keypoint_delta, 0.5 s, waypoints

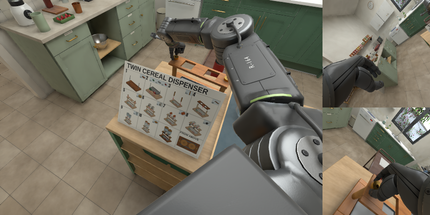R 70 448 684, 0 100 0, 56 0 83, 11, tips 13 24 104, 13 57 106, 5 38 53, -9 36 47, -18 35 43. L -556 178 184, -10 93 36, 1 36 -93, 16, tips 13 -25 105, 20 -53 105, 5 -54 106, -8 -34 55, -18 -33 50. Base. Head -33 52. Camera 632, 0 79 61, 100 0 0

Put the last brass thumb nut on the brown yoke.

R500499498505500511494500492t502512497i502481494r500499500l500500500 L500500499501501497501498505t500500500i500500500m500500500r500500500l500500500 B500500500
